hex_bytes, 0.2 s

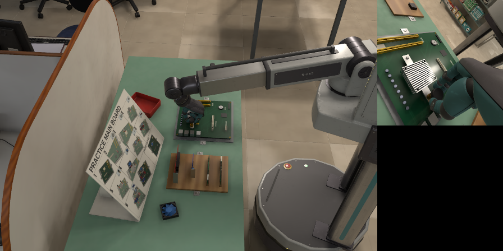R 12 1161 1195, -12 99 -4, 94 12 33, 18, tips 16 29 122, 24 61 123, 6 62 123, -8 29 64, -17 31 56. Base. Camera 1228, 0 71 71, 100 0 0

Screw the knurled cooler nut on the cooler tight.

8008008007FD8017F6CEF8067BD81380982380780582780D7FF80080C7F47FF806800800800
